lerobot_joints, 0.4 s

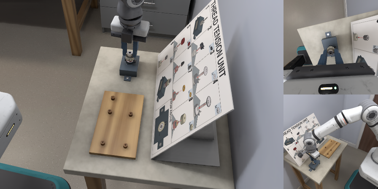R joints -46 35 88 0 57 -43, 473 424 77, 0 1 -100, 100 -2 0, 24. Torso joints 453. Camera 630 -259 718, -10 62 -78, 98 21 5
{"j1.pos": -45.6, "j2.pos": 34.7, "j3.pos": 88.2, "j4.pos": 0.4, "j5.pos": 56.6, "j6.pos": -43.5, "grip.pos": 21, "t1.pos": 452.6}

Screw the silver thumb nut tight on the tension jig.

{"j1.pos": -45.6, "j2.pos": 34.6, "j3.pos": 88.3, "j4.pos": 0.5, "j5.pos": 56.5, "j6.pos": -97.6, "grip.pos": 21, "t1.pos": 452.6}
